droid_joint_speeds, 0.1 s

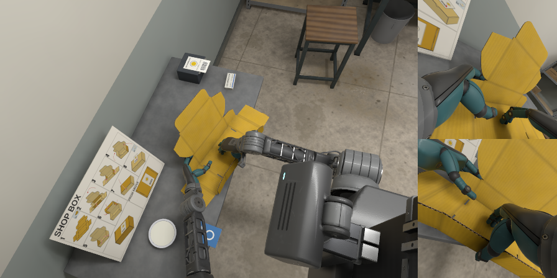R joints -9 24 4 128 13 -89 25, 432 -328 822, -9 3 -100, 96 -27 -9, 75, tips 15 2 125, 21 92 125, 4 91 126, -13 92 122. L joints 56 2 -86 62 103 -8 39, 539 -267 853, -29 -91 -31, -96 26 12, 60, tips 15 -12 124, 22 -89 125, 4 -86 125, -13 -85 122. Torso joints 315. Base. Camera 273 132 1973, 22 -40 -89, -94 -34 -8

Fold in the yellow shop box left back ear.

[0.00, 0.00, 0.00, 0.00, 0.00, 0.00, 0.00, 0.21, 0.000, 0.000, 0.000, 0.000, 0.000, 0.000, 0.000, 0.000, 0.000, 0.000, 0.000, 0.000, -0.20, 0.06, 0.12, 0.15, -0.19, 0.24, -0.41, 0.33, -0.001, 0.019, 0.001, 0.000, -0.021, 0.001, 0.000, -0.023, -0.001, 0.009, -0.034, 0.001, 0.001, 0.000, 0.000, 0.00]
